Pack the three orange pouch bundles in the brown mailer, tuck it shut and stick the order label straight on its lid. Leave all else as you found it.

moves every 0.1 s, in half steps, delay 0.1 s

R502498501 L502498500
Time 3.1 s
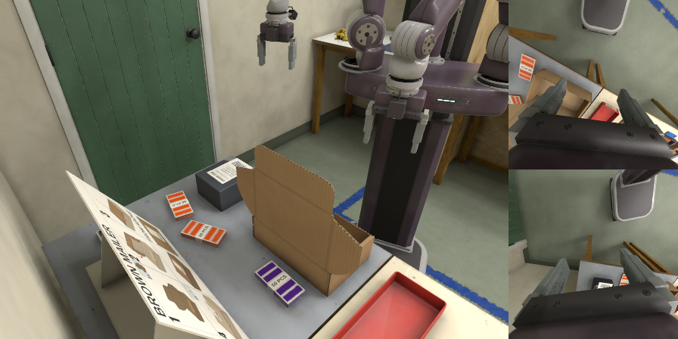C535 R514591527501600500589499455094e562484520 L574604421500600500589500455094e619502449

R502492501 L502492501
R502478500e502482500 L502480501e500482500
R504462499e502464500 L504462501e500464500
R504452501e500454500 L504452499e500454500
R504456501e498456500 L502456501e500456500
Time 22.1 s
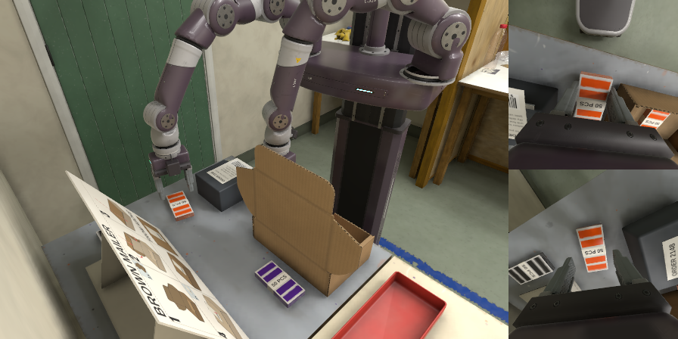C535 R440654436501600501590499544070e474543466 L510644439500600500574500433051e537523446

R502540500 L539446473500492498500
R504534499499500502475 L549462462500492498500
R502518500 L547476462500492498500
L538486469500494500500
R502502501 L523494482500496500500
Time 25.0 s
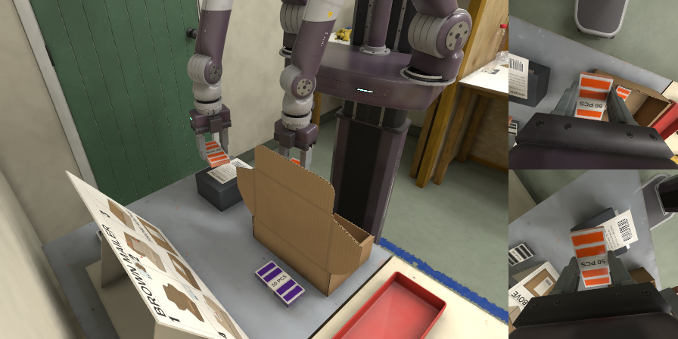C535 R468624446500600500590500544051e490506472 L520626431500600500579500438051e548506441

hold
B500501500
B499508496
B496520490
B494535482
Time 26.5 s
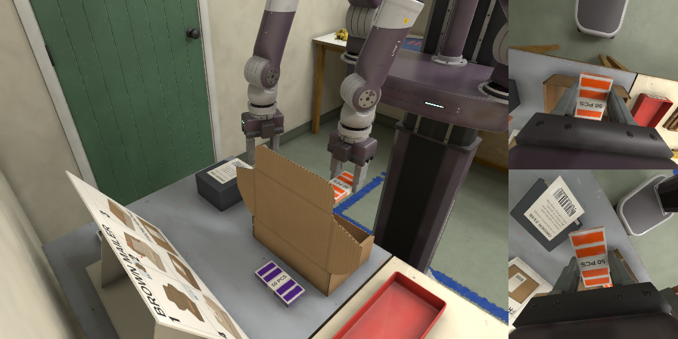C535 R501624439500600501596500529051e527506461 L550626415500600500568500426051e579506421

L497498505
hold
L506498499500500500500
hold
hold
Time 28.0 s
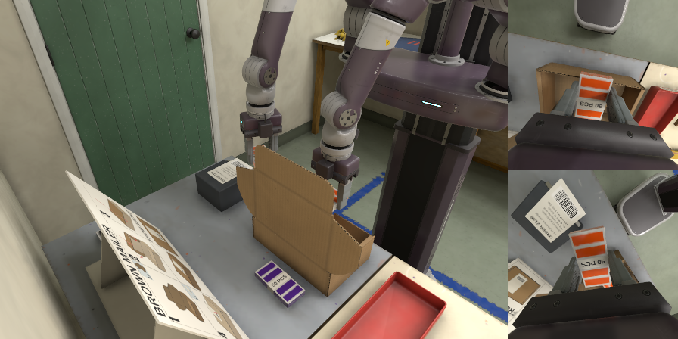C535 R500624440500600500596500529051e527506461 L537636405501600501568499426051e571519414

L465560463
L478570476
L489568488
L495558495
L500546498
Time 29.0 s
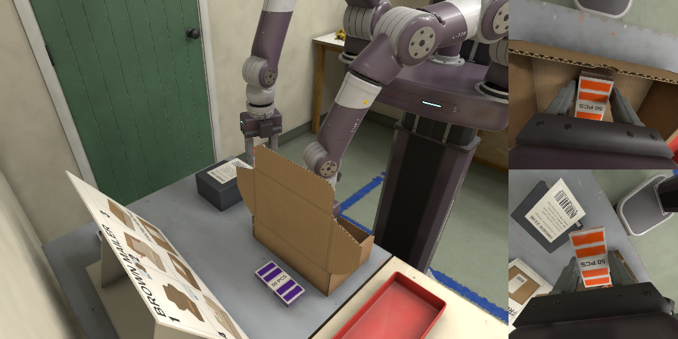C535 R500624440500600500596500529051e527506461 L531657399501600500568499426064e566540410

L502498501
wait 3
R511502487500508500500 L502474500
R518508473500520500500 L501450498500504502497
R527512459500530500500 L504436491499516504500
R534514451498534500500 L507436484499530506500
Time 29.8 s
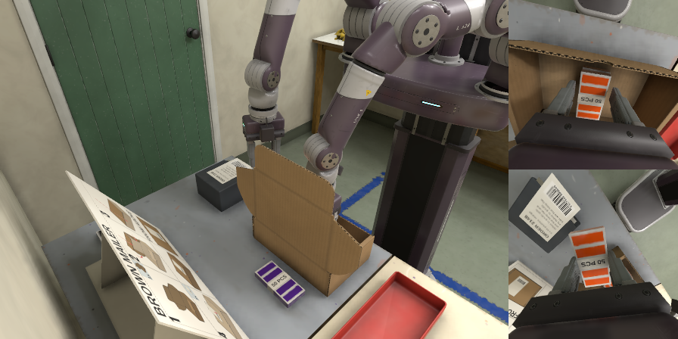C535 R504626433500600501599500514051e528507458 L531647398498600499562501421061e567532410

R535516447498536500500 L508434473498536509500
R535518447498538500500 L511434467498538509497
R535518447500538498500 L514434462498538509500
R535516449500538498500 L513436460498538509500
R535516447498538500500 L515438459497538507500
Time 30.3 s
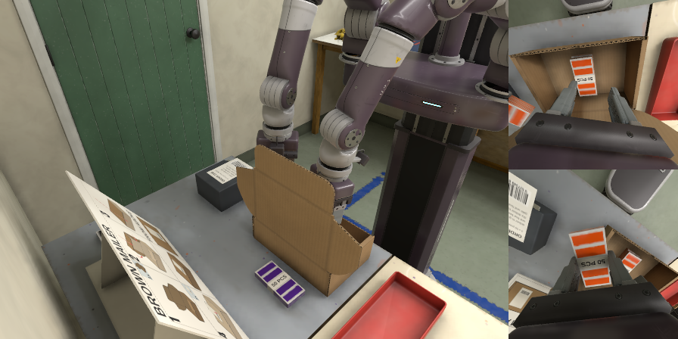C535 R511631421501600501599500483051e533513448 L533632390490599500535503406058e575517405

R535518447498538500500 L518438461497538507496
R535518449498538500500 L520438461498538509500
R533518449498536499500 L520442462498536509500
R536520451498536499500 L522444464498536509500
R536526453498538500500 L522446464498538509495
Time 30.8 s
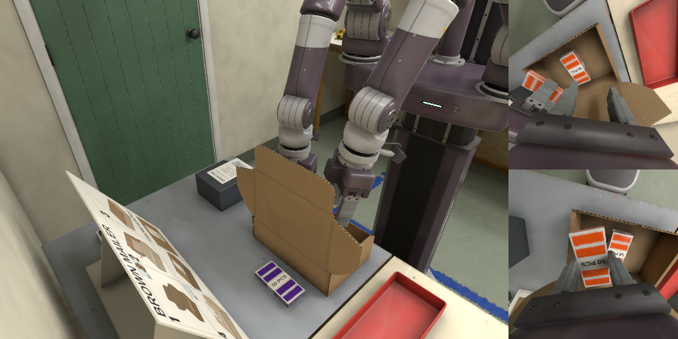C535 R519636407501600501587500451051e539520440 L538617379482598502502503400054e586506401

R536536451498538500500 L522450460498538509500
R534546451498536499500 L519456459497538507500
R525550459498532499500 L515462458497538507500
R516552472498528500500 L510468455498538509496
R507544486498516500500 L506476454498538509500
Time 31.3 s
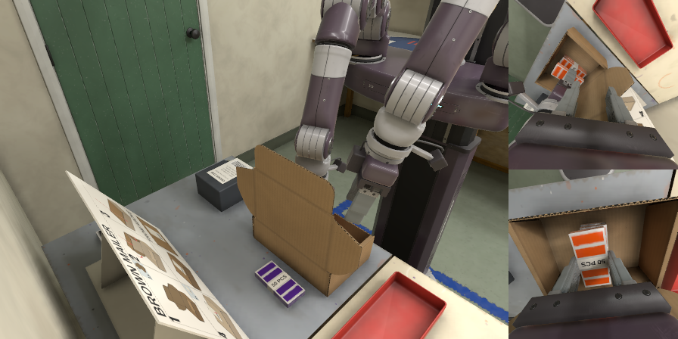C535 R527650395500600501567500426051e543534433 L542605367475596509464499407045e594502395

R503534497498506500513 L504484454498538509500
R500518502 L502490456498538509500
L501496459498536509496
L502502463498536509500
R499498502 L504506464498536509500
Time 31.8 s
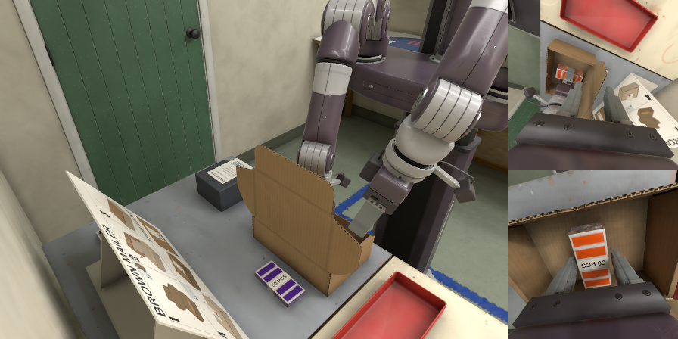C535 R527653395500600500566500425064e543538432 L542605355472595517435494424041e596507387

L503506470498530509500
L501504479497522507500
L500500492
L500498500
L501498504500500500500
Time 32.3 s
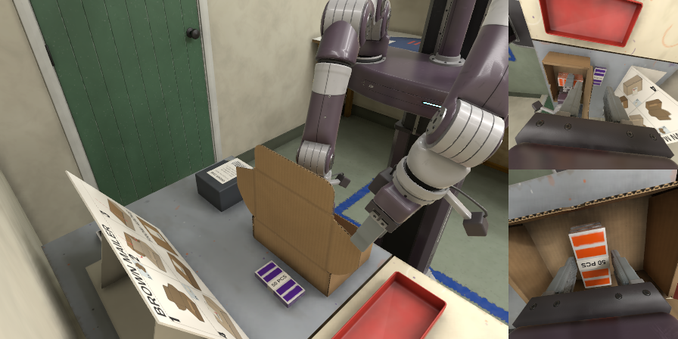C535 R527653395500600500566500425064e543538432 L542605351471594520426491433041e596511383

hold
L500498502
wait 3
R499498504 L499496506
hold
hold
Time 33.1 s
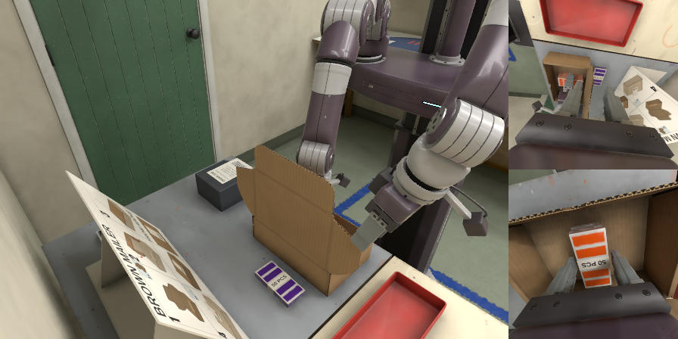C535 R526653395500600500566500425064e543538432 L542605351471594520426491433041e596511383

hold
R500476502500498500500
R501452504498494500497
R497438505496484501500
R492438510494472501500
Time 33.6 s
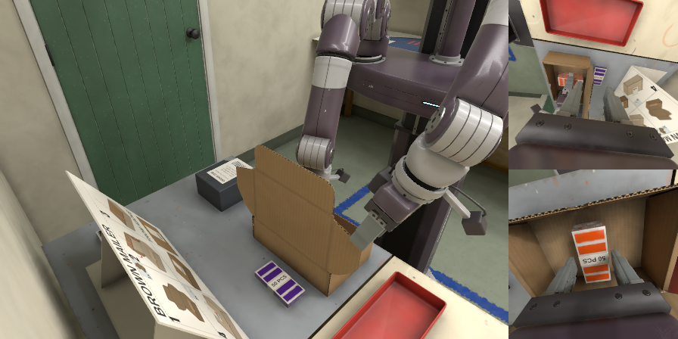C535 R526645396500600498570499429061e543531433 L542605351471594520426491433041e596511383

R485438514492464502500
R482440519493462504497
R478440521493462504500
R478440521492462502500 L500498502
R477442524492464502500
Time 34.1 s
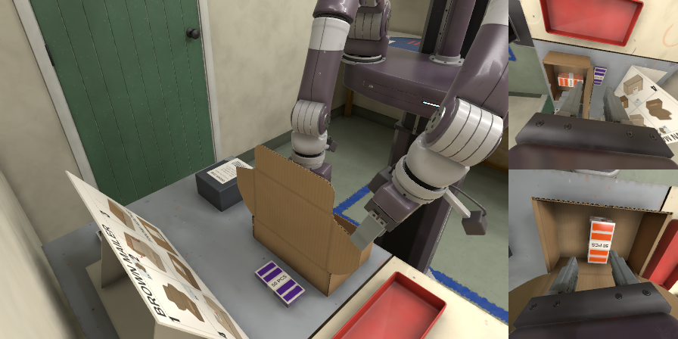C535 R521630400499600491590496456058e542516441 L542605351471594520426491433041e596511383

R475444524491464504496
R475446526491464504500
R474448529492462502500
R472452531492462502500
R470454532493462504495
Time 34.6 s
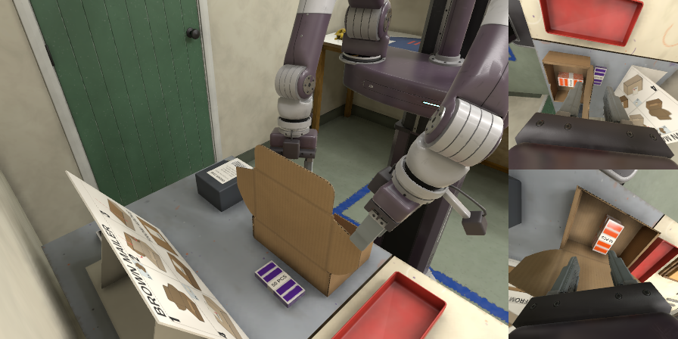C535 R515616406502598482599496488054e539505452 L542605351471594520426491433041e596511383

R468458532493462504500
R466462530493462504500
R461468526490462502500
R458470522490462502496
R453476519493462504500
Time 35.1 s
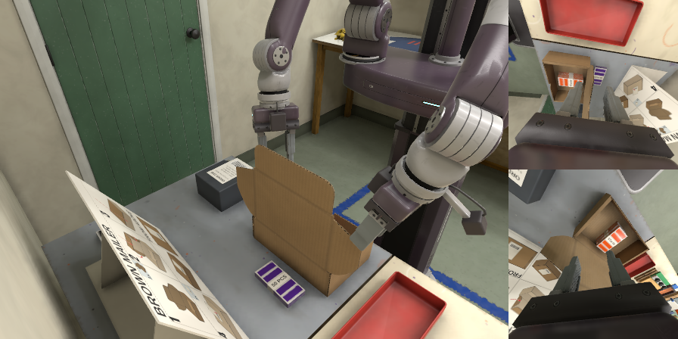C535 R505607413507597475597499523045e534500461 L542605351471594520426491433041e596511383

R450480516493462504500
R447486512491462504500
R447490510491464504496
R446496508491464504500
R448502506493464504500
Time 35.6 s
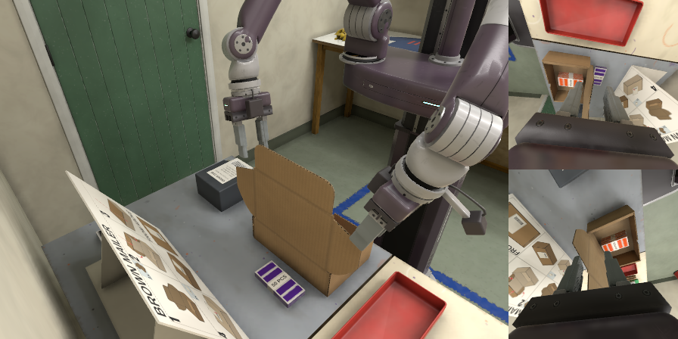C535 R491604415513595471584505554041e526504465 L542605351471594520426491433041e596511383

R456506504493470504500
R468506503495478503500
R484502502
R496500501
hold
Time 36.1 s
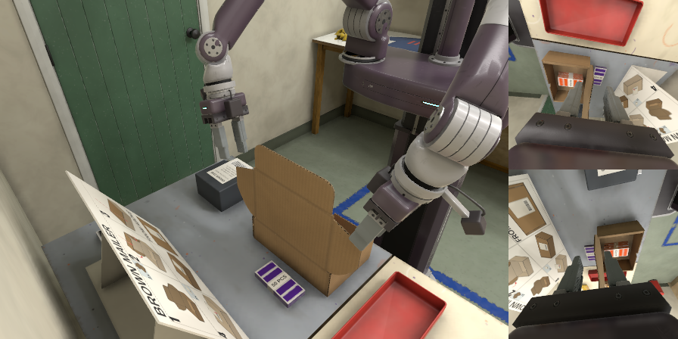C535 R484606416517594470574508567041e520509465 L542605352471594520426491433041e596511383

hold
hold
hold
R505508497505498495495 L499506502505502495495
R509520494509496488490 L495514505508502490490
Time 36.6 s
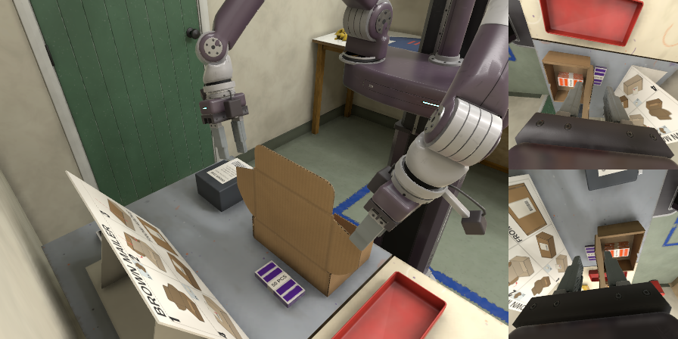C535 R484606416518594471574507567036e520510464 L542606352472594521426493434036e595512382

R512530489511498487500 L493524506508502490500
R512534489508498492495 L492530508506502492495
R514536491 L492534510
R513534495 L494532512
R510520498 L498518509
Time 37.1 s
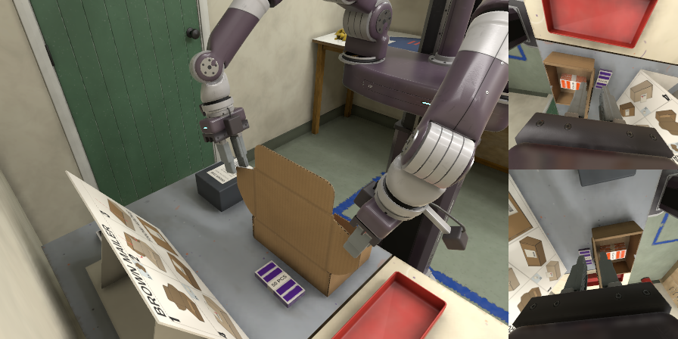C535 R487615413525594477573498568026e518519460 L539614353478594526424501434026e591519380

hold
hold
L502498501500500500474
hold
hold
